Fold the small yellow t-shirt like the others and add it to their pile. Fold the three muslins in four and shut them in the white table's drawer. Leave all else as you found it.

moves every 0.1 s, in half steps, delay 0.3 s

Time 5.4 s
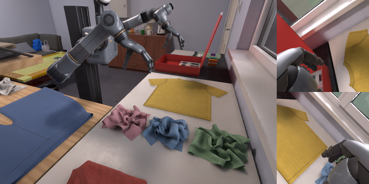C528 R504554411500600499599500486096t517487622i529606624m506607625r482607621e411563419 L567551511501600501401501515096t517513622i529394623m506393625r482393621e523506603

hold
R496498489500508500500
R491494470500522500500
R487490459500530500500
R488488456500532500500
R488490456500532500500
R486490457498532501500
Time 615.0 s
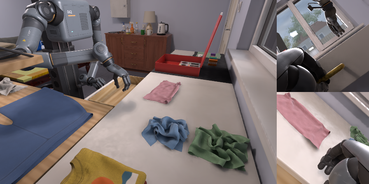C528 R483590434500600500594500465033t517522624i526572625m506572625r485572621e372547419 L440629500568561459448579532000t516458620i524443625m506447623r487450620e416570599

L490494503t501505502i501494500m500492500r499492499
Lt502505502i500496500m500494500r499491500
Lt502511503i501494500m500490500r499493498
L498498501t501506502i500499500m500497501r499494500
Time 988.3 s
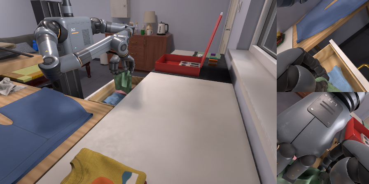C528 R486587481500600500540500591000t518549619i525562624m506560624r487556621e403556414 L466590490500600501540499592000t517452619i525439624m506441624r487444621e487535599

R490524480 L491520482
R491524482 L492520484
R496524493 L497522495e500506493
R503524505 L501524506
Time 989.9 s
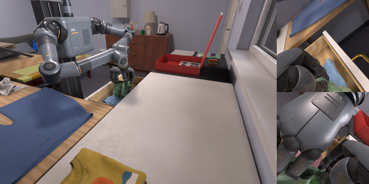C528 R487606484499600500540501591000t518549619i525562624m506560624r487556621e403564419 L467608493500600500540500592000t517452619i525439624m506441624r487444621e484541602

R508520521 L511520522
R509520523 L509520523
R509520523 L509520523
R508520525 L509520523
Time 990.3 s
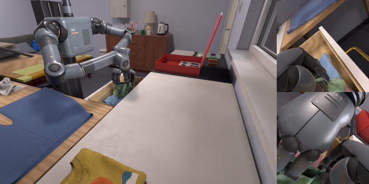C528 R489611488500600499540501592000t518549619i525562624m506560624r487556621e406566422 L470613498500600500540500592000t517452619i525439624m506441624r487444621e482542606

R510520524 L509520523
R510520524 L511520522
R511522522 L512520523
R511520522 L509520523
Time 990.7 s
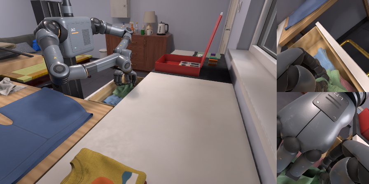C528 R491615494500600499540501592000t518549619i525562624m506560624r487556621e409569426 L471617503500600500540500592000t517452619i525439624m506441624r487444621e480542609

R510516524 L509516523
R509510523 L509510523
R509510523 L508508521
R509510523 L510510520
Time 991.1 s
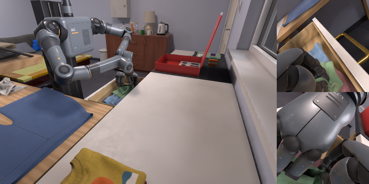C528 R494620499500600499540501592000t518549619i525562624m506560624r487556621e412571430 L474622508500600500540500592000t517452619i525439624m506441624r487444621e479541612

R509510523 L510510520
R508510521 L508508521
R506506513 L506504513
hold
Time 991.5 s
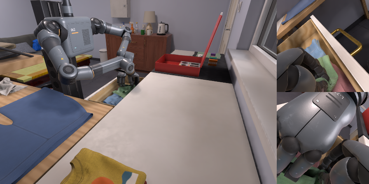C528 R496622504500600499540501592000t518549619i525562624m506560624r487556621e415572434 L476624513500600500540500592000t517452619i525439624m506441624r487444621e477540615

L499500498
hold
hold
hold
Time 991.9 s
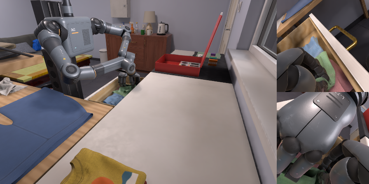C528 R497623506500600499540501592000t518549619i525562624m506560624r487556621e415572435 L477625515500600500540500592000t517452619i525439624m506441624r487444621e477540616

R499500503t503519490i498480492m500490496 L501500502t504480489i498519492
R500500504t503517491i498481493m500491496 L502500503t504482491i499518493m500508497
R503500505t502510495i499485495m500493497r500501500 L503500505t502489495i499514495m500506498r500499500
R503502505t500495502i499493498m500498499r500504500 L501500506t501504501i500506498m500501499r500496500
R501502506t499484504i500499500m500501500r499506500 L500502504t500515504i500499500m500498500r499494500
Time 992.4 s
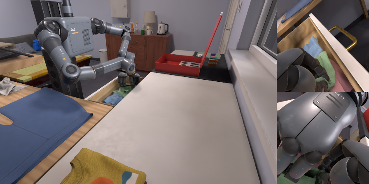C528 R497624506500600499540501592000t518549619i525562625m506560624r487556621e416572435 L477625515500600500540500592000t517452619i525439624m506441624r487444621e477540616

R500500504t499482505i500501500m500502500 L500502504t500517504i500499500
R502500503t500482503i500505500m500504500r500505500 L503500505t500517503i500495501m500495501r500495500
R502502503t500493501i500503500m500502500 L503500505t500507501i500497501m500497501r500498500
R501502506502502499500t500495500i500504500m500504500r500505500 Lt500505500i500496500m500495500r500496500
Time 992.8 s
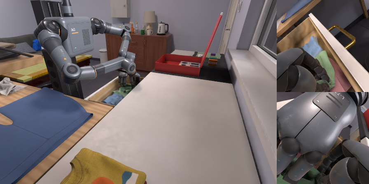C528 R498624508500600499540501592008t517536623i525560624m506561624r486561621e416572436 L477625516500600500540500592008t517464623i525439624m506440624r486439621e476539617

R501500506t500499500r500503500 L502502503t500501500i500498500m500497500
R502500503t500497500i500504500m500505500r500505500 L501502506t500504500i500496500m500495500r500495500
R503500505m500503500r500502500 L501500506t500502500m500498500r500497500
R502500508t500497500i500503500m500503500r500502500 L502500508t500503500i500497500m500498500r500497500
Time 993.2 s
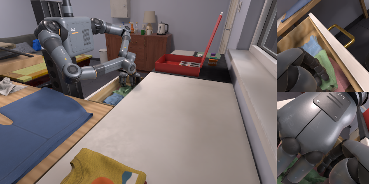C528 R498624509500600500541500591021t517528624i525565624m506565624r486566621e416573437 L478625517500600500540500592021t517472623i525435625m506435624r486435621e476539617

R502498508r500501500 L505498509i500498500m500498500
R502498508 L503498510
R505498509r500501500 L503498510i500499500
R505498509r500501500 L503498510
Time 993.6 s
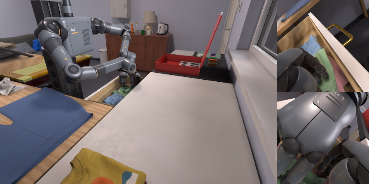C528 R499624510500600500541500591027t517525624i526569625m506569624r485569621e417573438 L479625519500600500540500592027t517475623i525431625m506432624r485431621e476538619

R503494510 L503496510
R501480506 L501482506e502478503
R501464502 L502466503e501470506
R500456500 L502456503e496476509
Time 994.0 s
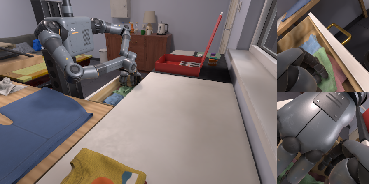C528 R500623512500600500541500591028t517524624i526569625m506569624r485570621e419573439 L479625521500600500540500592028t517475624i526431625m506430624r485431621e475537620

R502454499 L499454503e495478510
R500440488 L498448504501500502500e495472510
R498424478 L497438502e495464510
R498416473 L496432500
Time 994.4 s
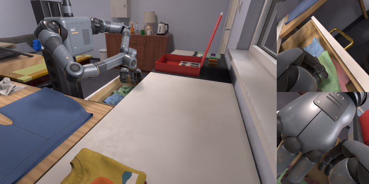C528 R500615512500600500541500591028t517524624i526569625m506569624r485570621e420570438 L480616522500600500540500592028t517475624i526431625m506430624r485431621e474531622

R499422475 L496436500
R499452487 L497462499
R500486496 L498490501
L500500500
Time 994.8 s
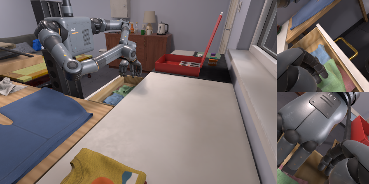C528 R499597507501600500541499591028t517524624i526569625m506569624r485570621e421565432 L479602522500600500540500592028t517475624i526431625m506430624r485431621e473523625

hold
R500498500e502492496
R498490501e502484496 L500492500e502492499
R500478500e500476500 L500478500e500478500
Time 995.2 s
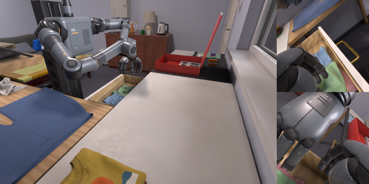C528 R499595507500600500541500591028t517524624i526569625m506569624r485570621e421564432 L479600522499600500540500592028t517475624i526431625m506430624r485431621e472522625

R500466500e500464500 L500464500e500464500
R498454501e502456499 L498454501e500456500
R498448501e502456499 L500448500e498452501
R500454500e501458502 L500452500e500456500
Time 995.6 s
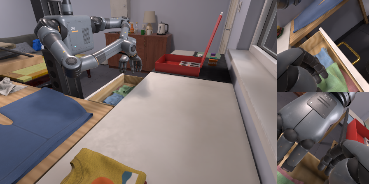C528 R499591507500600500541500591028t517524624i526569625m506569624r485570621e422558431 L479596522499600500540500592028t517475624i526431625m506430624r485431621e472518625

R502458499e500458500 L500458500e500458500
R499458498e500458500 L500460500e500460500
R499458498e500458500 L500458500e500460500
R500460500e500458500 L498458501e502458499
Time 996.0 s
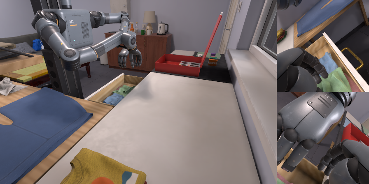C528 R499580507500600500541500591028t517524624i526569625m506569624r485570621e422549431 L479585522500600500540500592028t517475624i526431625m506430624r485431621e472508625

R500460500e501458502 L498458501e502458499
R500464500e498460501 L500464500e502462499
R500476500e498468501 L500478500e502472496
hold
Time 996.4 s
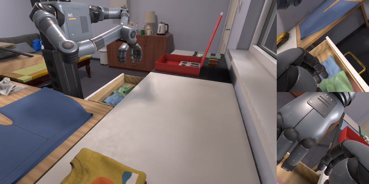C528 R499571507500600500541500591028t517524624i526569625m506569624r485570621e422539431 L479576522499600500540500592028t517475624i526431625m506430624r485431621e472498625

hold
hold
hold
hold
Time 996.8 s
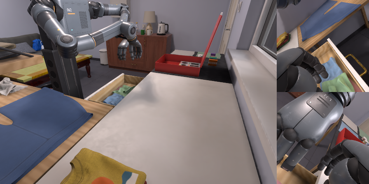C528 R499568507500600500541500591028t517524624i526569625m506569624r485570621e421536431 L479573522499600500540500592028t517475624i526431625m506430624r485431621e472495625

R497502472502508499500t500499500i500501500m500501500r500501500 L492506502499498498500i500501500m500501500
R495506442503518498500t500498500 L484514505496496498500m500499500r500501500
R493508430505522497500i500501500m500501500 L480518505496496498500t500499500m500501500
R493506430507520496500i500501500m500501500r500501500 L480518505497496499500i500501500m500502500r500502500
R494506431505520497500i500501500m500501500 L483518506497496499500t500495499i500503499m500501499
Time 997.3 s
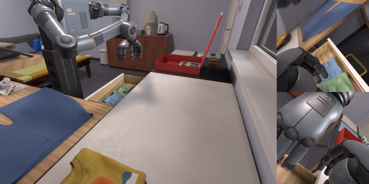C528 R499568503501600501545499589029t517524624i526570625m506570624r485570621e417536428 L478574523500600499539501592028t517475624i526431625m506431624r485431621e471495626

R496508432505520497500t500499500i500502500m500502500r500501500 L484518508496496498500t500498500i500502500m500502500
R496508432505520497500i500501500m500501500r500501500 L483518506496494498500t500495499i500503499m500501500
R494508431503522498500t500498500i500501500m500501500r500501500 L480518505497494499500t500500501i500501500r500501500
R494508431503522498500r500501500 L480516505496496500500t500498500i500502500e482524513
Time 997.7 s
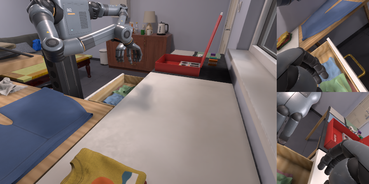C528 R498570487504600505558494581032t517523624i526571625m506571624r485571621e405538421 L474578524501600497536503593024t517473623i525433624m506432624r486432621e469496628

R495508433504520495500i500501500m500501500r500501500 L481518504495498499500t501492498i500504499m500502499r500502500e471544522
R495506438504518495500i500501500 L479518501t500498500i500499500m500501500e460572526
R495506442503518498500 L483514503496496498500t499502501i500498501m500499501e441592526
R496506439503520498500t500499500i500501500m500501500r500501500 L489516509496494498500t499504501i500498501m500499501r500501500e423598528
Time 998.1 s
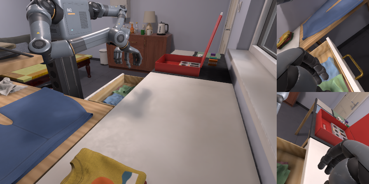C528 R497572472508599507570489570035t517521624i526572625m506572624r485572621e394538417 L470582525502600494533505594020t517471623i525435624m506433624r486433621e465502631

R496508432502522496500 L487520513496492498500t500496499i500503500m500501500r500502500e417588522
R496510428501524497500t500499500i500501500m500501500r500501500 L486522511496492498500t500499500i500502500m500503500e419576514
R496510428501524497500 L485522509495494496500t500496499i500502499m500502499r500502500e425562508
R496510428501524497500t500499500i500501500m500501500r500501500 L485524509495494496500t501490497i500506498m500503499e430548505
